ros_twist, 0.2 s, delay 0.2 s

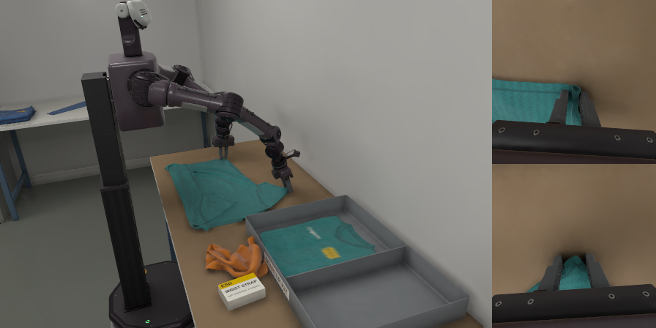R 632 -182 814, 30 1 -95, 3 -100 0, 35. L 446 282 814, -8 0 -100, 100 2 -8, 17. Base. Camera 14 -1662 1645, 25 88 -40, 95 -30 -5

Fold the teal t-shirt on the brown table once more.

right_twist: {linear: {x: 0.001, y: -0.002, z: 0.000}, angular: {x: -0.01, y: 0.01, z: 0.01}}
right_gripper: {position: 0.015}
left_twist: {linear: {x: -0.008, y: 0.002, z: 0.000}, angular: {x: 0.01, y: 0.04, z: 0.04}}
left_gripper: {position: 0.009}
cmd_vel: {linear: {x: 0.000, y: 0.000}, angular: {z: 0.00}}
